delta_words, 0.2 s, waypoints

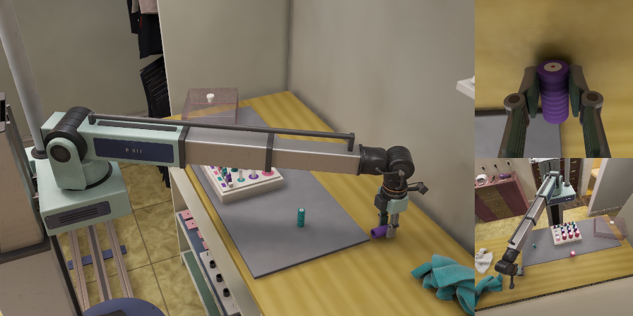R 396 967 1026, 0 100 0, 35 0 -94, 27. Base. Camera 1854, -2 57 82, 100 3 0

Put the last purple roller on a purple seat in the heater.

R left 19 up 39 away 12 tipaway 2 ccw 4 tipright 4 close 8 B500500500
